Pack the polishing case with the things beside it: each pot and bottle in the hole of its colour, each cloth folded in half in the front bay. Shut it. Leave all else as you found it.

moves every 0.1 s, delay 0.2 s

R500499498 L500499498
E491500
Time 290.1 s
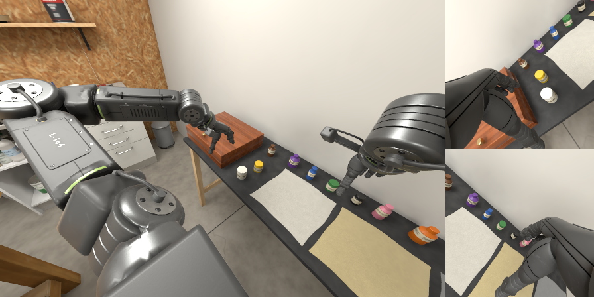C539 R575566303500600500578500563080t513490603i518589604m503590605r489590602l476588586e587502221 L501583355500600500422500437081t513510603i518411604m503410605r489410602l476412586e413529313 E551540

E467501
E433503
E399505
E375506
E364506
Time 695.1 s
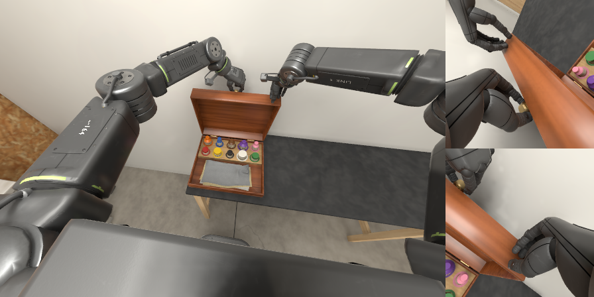C555 R551588372500600500515500599014t512526605i517551605m503553605r489554602l477554592e595529291 L516592391506593537401500515007t513475604i513448606m505463553r492465548l482466543e449549319 E508555

R504478496i501506500m500504500
R508479494i501496501 L498500497
R514484491i501493501 L498500495
R518490489 L497500491
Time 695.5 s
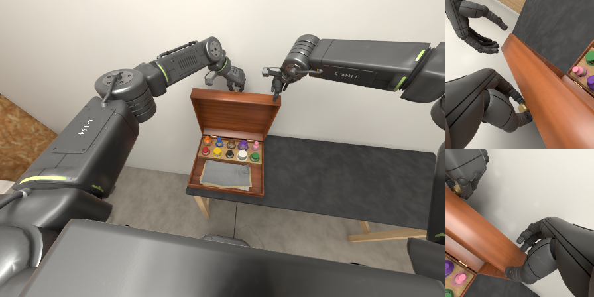C555 R551583372500600500515500599038t512516605i517570604m503563605r489563602l477565592e595527290 L516592391506593537401500515007t513475604i513448606m505463553r492465548l482466543e449548319 E508555

R520495487i500497500 L496500484e483494500
R522498487 L495500476e474492498
R522499487 L494501471
R521499487 L493502468
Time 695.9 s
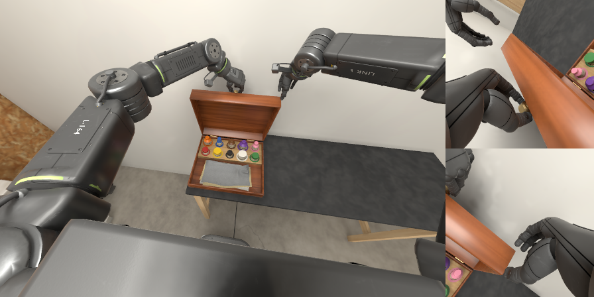C555 R557580369500600500515500599035t512516605i518564605m503564605r489564602l477565592e599525286 L516592388506593537401500515007t513475604i513448606m505463553r492465548l482466543e446548319 E508555

R521500487 L493503467
R521500487 L493504467
R522501487499500500500 L493505468
R521502487 L493506469
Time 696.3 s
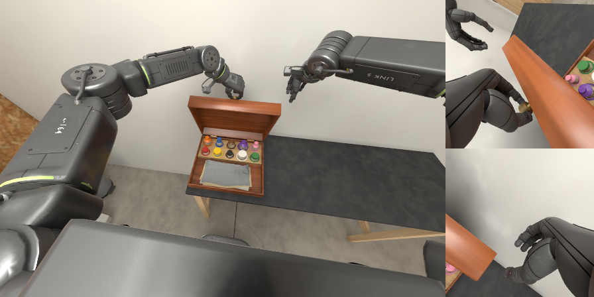C555 R564580365500600500515500599035t512516605i518563605m503564605r489564602l477565592e605526282 L514593379506592538401500515007t513475604i513448606m505463553r492465548l482466543e436545318 E508555

R521503486 L493507469
R520504486 L493508469e483495495
R519505485 L493509469e485493495
R518506485 L494510470
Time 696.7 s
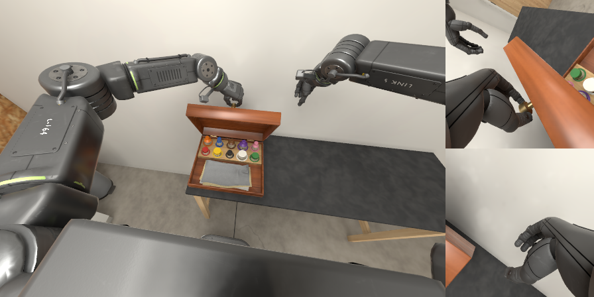C555 R571581362500600500514500599035t512516605i518563605m503564605r489564602l477565592e610527277 L513595370506592538401500515007t513475604i513448606m505463553r492465548l482466543e428544316 E508555

R517508484 L494511470
R516509484 L494512471
R515511484 L494513471
R514512484 L494514472
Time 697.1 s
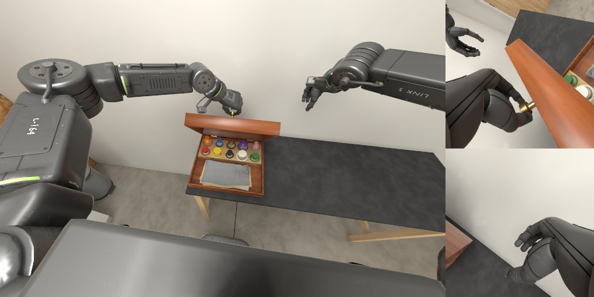C555 R577583357500600500514500599035t512516605i518563605m503564605r489564602l477565592e615529272 L512598361506592538401500515007t513475604i513448606m505463553r492465548l482466543e423541315 E508555

R514513484 L494515472
R513514483 L494516473
R512515483e509505486 L494517474
R510516483 L494518474
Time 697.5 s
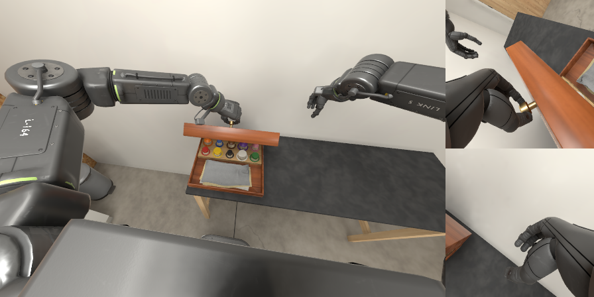C555 R582587353500600500514500599035t512516605i518563605m503564605r489564602l477565592e619531267 L510602352506592538401500515007t513475604i513448606m505463553r492465548l482466543e419541313 E508555

R510516484 L494519475e495502498
R509516484 L494519475e495504498
R509516484 L494520476
R509516484 L494521477
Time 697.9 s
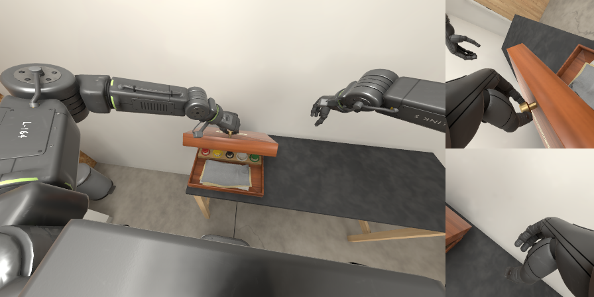C555 R586592348500600499515500599035t512516605i518563605m503564605r489564602l477565592e622533262 L509607344506593537401500515007t513475604i513448606m505463553r492465548l482466543e417542312 E508555

R509516484 L495522478
R509516484 L495522479
R509516484 L495523479
R509517484 L495524480
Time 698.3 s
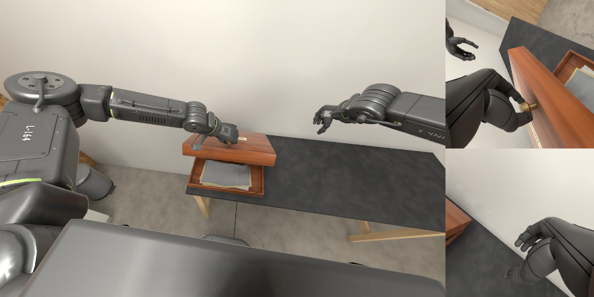C555 R589597343500600499514501599035t512516605i518563605m503564605r489564602l477565592e624536258 L508614337506593537401500515007t514475604i513448606m505463553r492465548l482466543e415545312 E508555

R509517483 L495524481
R509517483 L495525482
R509516483 L495525483
R509516484 L495526484
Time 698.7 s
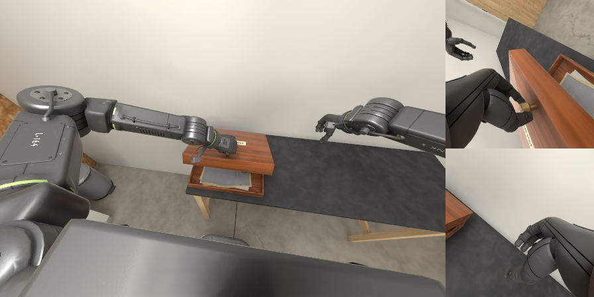C555 R593603338500600499515501599035t512516605i518563605m503564605r489564602l477565592e627539253 L507621330506593537401500515007t514475604i513448606m505463553r492465548l482466543e413552310 E508555

R509515485 L495527485
R508513487 L495527486
R505510490 L495528487
R503507493 L496528487
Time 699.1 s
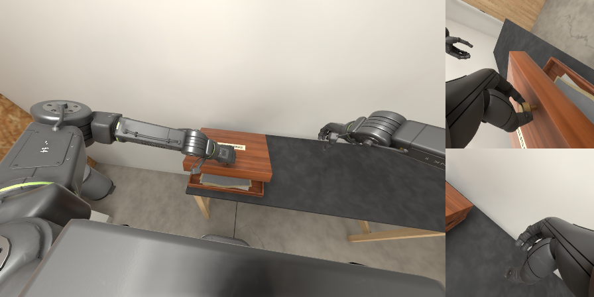C555 R596608333500600499514501599035t512516605i518563605m503564605r489564602l477565592e628542248 L506629325506593537401500515007t514475604i513448606m505463553r492465548l482466543e412559309 E508555

R501504496 L496529488
L496529490
L496527492
L496524493
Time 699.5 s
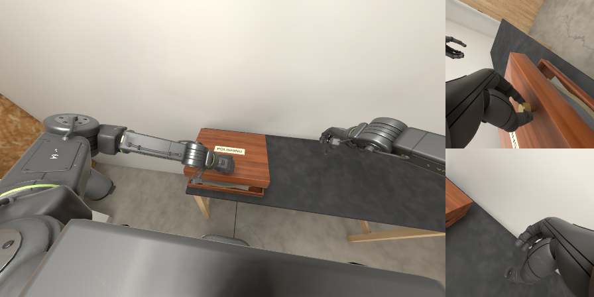C555 R597610331500600499514501599035t512516605i518563605m503564605r489564602l477565592e629543245 L505637320506593537401500515007t514475604i513448606m505463553r492465548l482466543e411567307 E508555

L497518496
L497513498
hold
Lt500471487m500499499r500499499l500499499
